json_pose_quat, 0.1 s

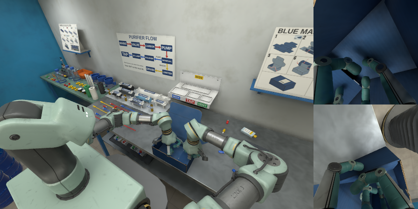R 479 -103 64, 5 1 -100, -54 84 -2, 38, tips 0 -14 135, -17 -11 95, -39 23 146. L 487 23 15, -5 -25 -97, 13 96 -26, 10, tips 0 -2 145, 17 -9 108, -16 -9 108. Base. Camera 22 -254 784, 63 50 -59, 57 -82 -8
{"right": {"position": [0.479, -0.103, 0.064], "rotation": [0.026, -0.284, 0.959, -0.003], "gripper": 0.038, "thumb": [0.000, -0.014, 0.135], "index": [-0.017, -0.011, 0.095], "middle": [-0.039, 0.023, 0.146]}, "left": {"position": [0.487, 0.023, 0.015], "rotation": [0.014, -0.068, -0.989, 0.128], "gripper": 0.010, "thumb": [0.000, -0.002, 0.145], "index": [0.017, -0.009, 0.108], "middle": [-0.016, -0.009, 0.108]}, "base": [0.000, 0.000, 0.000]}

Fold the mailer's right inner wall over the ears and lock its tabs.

{"right": {"position": [0.481, -0.104, 0.064], "rotation": [0.025, -0.283, 0.959, -0.008], "gripper": 0.023, "thumb": [0.000, -0.009, 0.131], "index": [-0.018, -0.010, 0.096], "middle": [-0.039, 0.020, 0.146]}, "left": {"position": [0.486, 0.025, 0.005], "rotation": [0.018, -0.066, -0.990, 0.122], "gripper": 0.025, "thumb": [0.000, 0.023, 0.155], "index": [0.017, -0.009, 0.109]}}
